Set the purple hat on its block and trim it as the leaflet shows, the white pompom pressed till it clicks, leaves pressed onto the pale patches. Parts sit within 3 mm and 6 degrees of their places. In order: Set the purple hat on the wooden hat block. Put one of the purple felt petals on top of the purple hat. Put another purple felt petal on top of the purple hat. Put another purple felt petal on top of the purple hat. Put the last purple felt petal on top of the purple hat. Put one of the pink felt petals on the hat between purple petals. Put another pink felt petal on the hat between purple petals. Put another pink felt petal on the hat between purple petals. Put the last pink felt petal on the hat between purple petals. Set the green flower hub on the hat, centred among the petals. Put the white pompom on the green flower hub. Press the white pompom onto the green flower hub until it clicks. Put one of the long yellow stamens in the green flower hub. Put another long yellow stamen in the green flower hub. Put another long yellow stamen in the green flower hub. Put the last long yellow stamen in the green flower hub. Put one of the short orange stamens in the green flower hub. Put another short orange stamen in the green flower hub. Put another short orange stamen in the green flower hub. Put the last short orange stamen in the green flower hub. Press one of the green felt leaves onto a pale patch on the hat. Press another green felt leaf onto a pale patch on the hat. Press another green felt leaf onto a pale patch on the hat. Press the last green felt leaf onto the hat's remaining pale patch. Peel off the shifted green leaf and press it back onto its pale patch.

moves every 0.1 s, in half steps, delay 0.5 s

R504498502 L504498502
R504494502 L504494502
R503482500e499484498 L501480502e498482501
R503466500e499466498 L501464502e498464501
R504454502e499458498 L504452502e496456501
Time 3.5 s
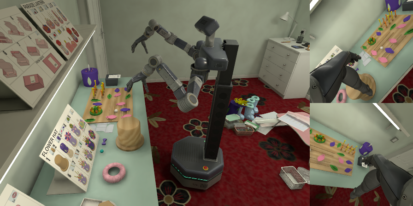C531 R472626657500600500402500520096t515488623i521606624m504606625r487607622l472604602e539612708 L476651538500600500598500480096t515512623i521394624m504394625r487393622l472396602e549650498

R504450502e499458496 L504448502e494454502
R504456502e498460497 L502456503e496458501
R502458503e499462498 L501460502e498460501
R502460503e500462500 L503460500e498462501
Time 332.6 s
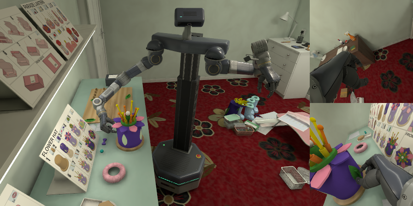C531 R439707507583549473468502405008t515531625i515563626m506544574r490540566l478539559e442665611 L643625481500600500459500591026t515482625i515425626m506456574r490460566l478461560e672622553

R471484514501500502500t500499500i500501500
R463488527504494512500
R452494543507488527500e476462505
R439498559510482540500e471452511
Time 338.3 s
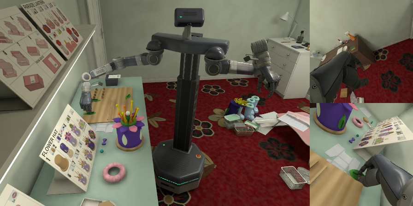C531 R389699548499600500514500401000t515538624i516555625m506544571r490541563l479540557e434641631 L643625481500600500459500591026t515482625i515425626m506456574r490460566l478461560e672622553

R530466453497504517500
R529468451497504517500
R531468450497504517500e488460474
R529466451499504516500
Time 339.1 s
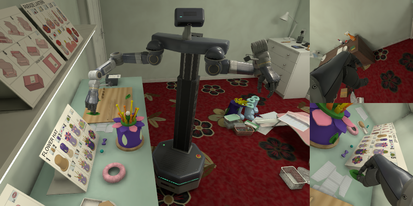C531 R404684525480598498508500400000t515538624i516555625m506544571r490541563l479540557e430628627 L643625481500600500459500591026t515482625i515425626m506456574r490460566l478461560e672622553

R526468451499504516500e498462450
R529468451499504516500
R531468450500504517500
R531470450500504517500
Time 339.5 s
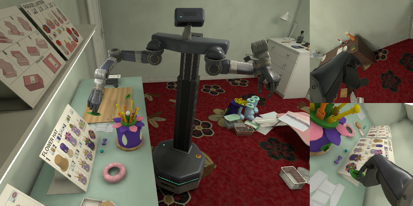C531 R410677514468595498505500400000t515538624i516555625m506544571r490541563l479540557e428620618 L643625481500600500459500591026t515482625i515425626m506456574r490460566l478461560e672622553

R530472453499504516500
R533472454497504517500
R534472452499504518500e516478434
R537474453500504517500e521476430
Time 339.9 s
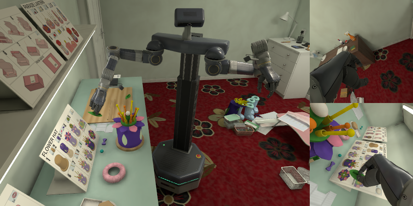C531 R416669503457590499502500400000t515538624i516555625m506544571r490541563l479540557e428613606 L643625481500600500459500591026t515482625i515425626m506456574r490460566l478461560e672622553

R538476454500504517500
R542480456500504517500
R545482457501504514500
R546484458501504514500e535492432
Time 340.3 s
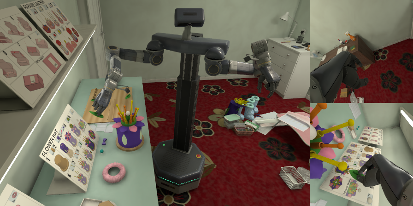C531 R422664493447585500499500400000t515538624i516555625m506544571r490541563l479540557e430610596 L643625481500600500459500591026t515482625i515425626m506456574r490460566l478461560e672622553

R549488462500504517500e540488433
R554492465500504517500
R555496467500504517500t501502500i500499500
R556502471502504516500
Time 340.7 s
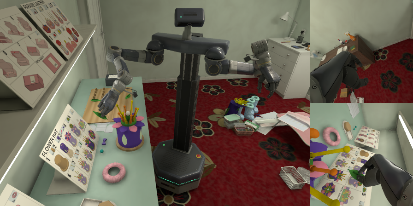C531 R432658481436577503496500400000t515538624i516555625m506544571r490541563l479540557e436606578 L643625481500600500459500591026t515482625i515425626m506456574r490460566l478461560e672622553

R558508475502504516500
R559512479502504516500t501502499i500497499e556508444
R560518483502504516500i500498499e560510446
R561522488500504517500t500501500
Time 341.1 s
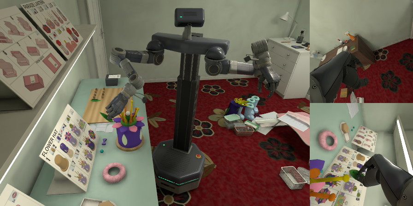C531 R444656472426568505492500400000t515538624i516555625m506544571r490541563l479540557e446605563 L643625481500600500459500591026t515482625i515425626m506456574r490460566l478461560e672622553

R558526492502504516500t500502500
R556532496502504516500i500498500
R554536500502504516500t500503499
R552538504502504516500
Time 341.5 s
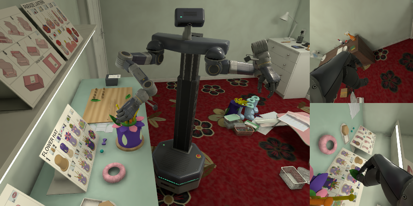C531 R457659467419558509489500401000t516538624i516555625m506544571r490541563l479540557e458607551 L643625481500600500459500591026t515482625i515425626m506456574r490460566l478461560e672622553

R550542508502504516500e563534471
R548546512502504516500t500501500e561536478
R543546515502504516500m500500501r500500501e559542482
R539548519503504515500i500498499l500500501e557544486
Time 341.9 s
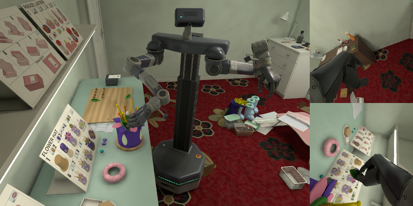C531 R468665465413548512486500401000t516538624i516555626m506544571r490541563l479540557e468612544 L643625481500600500459500591026t515482625i515425626m506456574r490460566l478461560e672622553

R537548520503504515500e557544490
R533552525503504515500i500499500m500500501e554548495
R530554530503504515500r500500501e552550499
R526550533502504516500e550548503
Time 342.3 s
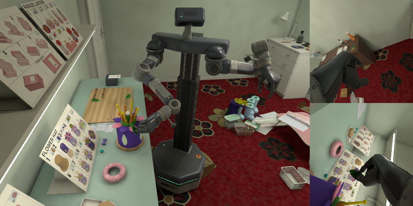C531 R480676467408535516482500402000t515538625i516555626m506544571r490541563l479540557e484622537 L643625481500600500459500591026t515482625i515425626m506456574r490460566l478461560e672622553

R523550535503504515500e545550507
R518552539503504515500e543550511
R514546539503504515500m500500501
R509528526502502509500l500500501
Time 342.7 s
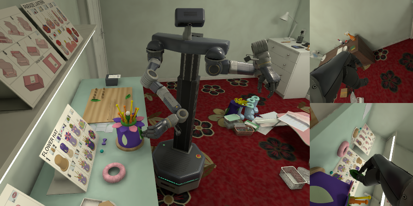C531 R487685472405525520479500402000t515538625i516555626m506543572r490541564l479540558e493630536 L643625481500600500459500591026t515482625i515425626m506456574r490460566l478461560e672622553

hold
hold
hold
hold
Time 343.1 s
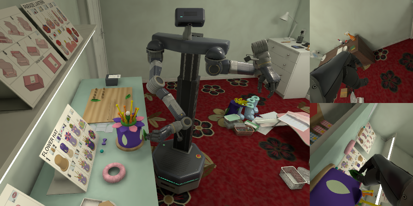C531 R492696479404513523476500403000t515538625i516555626m506543572r490541564l479540558e503640537 L643625481500600500459500591026t515482625i515425626m506456574r490460566l478461560e672622553

hold
R498498504
hold
hold
hold
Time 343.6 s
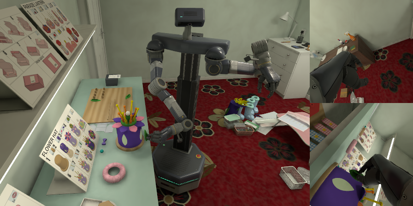C531 R493699481403510524476500403000t515538625i516555626m506543573r490541565l478539559e506644538 L643625481500600500459500591026t515482625i515425626m506456574r490460566l478461560e672622553

R504520522503502508500
R507538540505504514500
R506538542502504513500
R503526535502502509500
R503514520502500506500
R500504507
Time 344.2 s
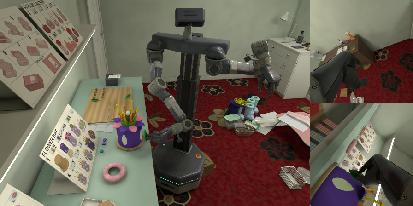C531 R493699481403510524476500403000t515538625i516555626m506543573r490541565l478539559e505644538 L643625481500600500459500591026t515482625i515425626m506456574r490460566l478461560e672622553

R500500503500502500500
hold
hold
hold
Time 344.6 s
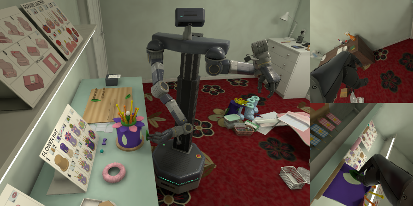C531 R494706490404500526474500404000t515538625i516555626m506543573r490541565l478540559e510652542 L643625481500600500459500591026t515482625i515425626m506456574r490460566l478461560e672622553

Re492508503
Re486518508
Re484526512
Re486528515
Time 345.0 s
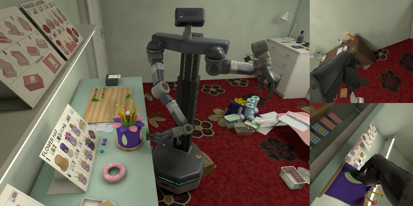C531 R494707490404500527473500404000t515538625i516555626m506543573r490541565l478540559e511653542 L643625481500600500459500591026t515482625i515425626m506456574r490460566l478461560e672622553

Re487526517
Re490528517
Re493528518
Re496526518
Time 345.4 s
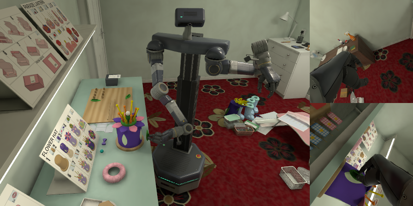C531 R494707490404500527473500404000t515538625i516555626m506543573r490541565l478540559e509655543 L643625481500600500459500591026t515482625i515425626m506456574r490460566l478461560e672622553

Re497526520
Re500526520
Re504526522
Re505524521
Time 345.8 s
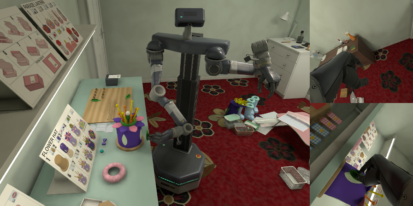C531 R494707490404500527473500404000t515538625i516555626m506543573r490541565l478540559e505662547 L643625481500600500459500591026t515482625i515425626m506456574r490460566l478461560e672622553

Re507522520
Re508522521
Re512520523
Re511516519
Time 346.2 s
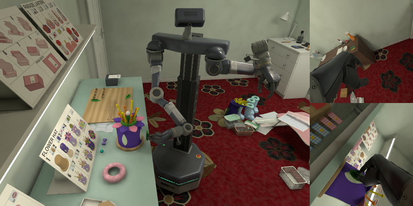C531 R494707490404500527473500404000t515538625i516555626m506543573r490541565l478540559e505668552 L643625481500600500459500591026t515482625i515425626m506456574r490460566l478461560e672622553

hold
hold
hold
R483500507497500500500
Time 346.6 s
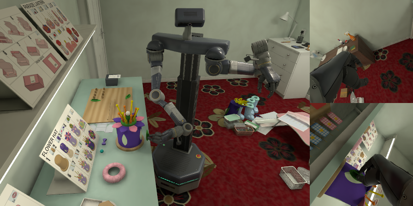C531 R494707490404500527473500404000t515538625i516555626m506543573r490541565l478540559e507674556 L643625481500600500459500591026t515482625i515425626m506456574r490460566l478461560e672622553

R468500511496500501500
R467500512497502502500
R471500511497502502500
R479500508
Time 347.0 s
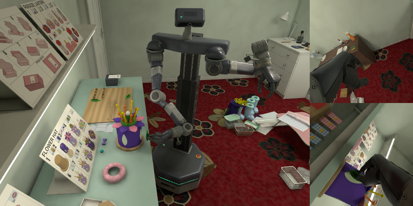C531 R494707490404500527473500404000t515538625i516555626m506543573r490541565l478540559e507675557 L643625481500600500459500591026t515482625i515425626m506456574r490460566l478461560e672622553

R486500508
R488500507
R486498508
R488498507
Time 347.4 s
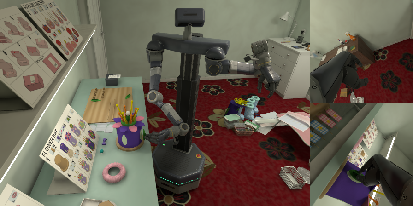C531 R488707491404500528472498404000t515538625i516555626m506543573r490541565l478540559e502676559 L643625481500600500459500591026t515482625i515425626m506456574r490460566l478461560e672622553

R488498507
hold
R495500504
hold
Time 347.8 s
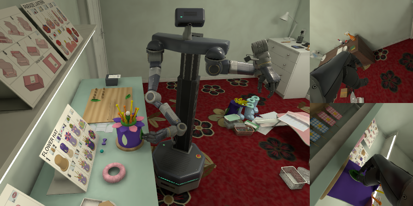C531 R485707492404500528472497404000t515538625i516555626m506543573r490541565l478540559e499678561 L643625481500600500459500591026t515482625i515425626m506456574r490460566l478461560e672622553

hold
hold
R497498502
R498498501t500501500
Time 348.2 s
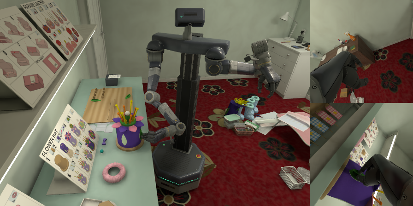C531 R484707493404500528472497404000t515538625i516555626m506543573r490541565l478540559e497679562 L643625481500600500459500591026t515482625i515425626m506456574r490460566l478461560e672622553

Rt500501500i500499500
Rt500499500i500501500
Rt500498500i500503500
Rt500496500i500504500
Rt500495500i499505500
Rt500492500i499506500r500500501
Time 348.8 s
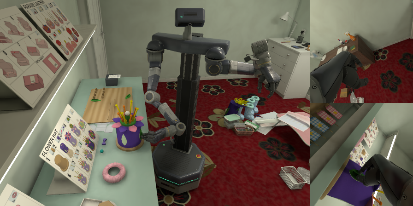C531 R484707493404500528472497404000t515538625i516555626m506543573r490541565l478540559e497678562 L643625481500600500459500591026t515482625i515425626m506456574r490460566l478461560e672622553

Rt500492500m500500501
Rt500493500l500500501
Rt500497500
Rt500502500i500501500
R501500502
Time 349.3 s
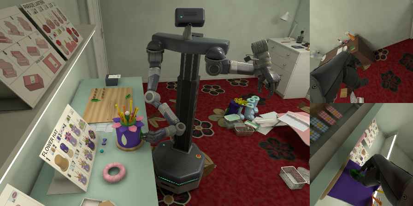C531 R484707493404500528472497404002t515535624i516559626m506544573r490541565l478540559e497678562 L643625481500600500459500591026t515482625i515425626m506456574r490460566l478461560e672622553

R504500502i500501499
R504498502
hold
hold
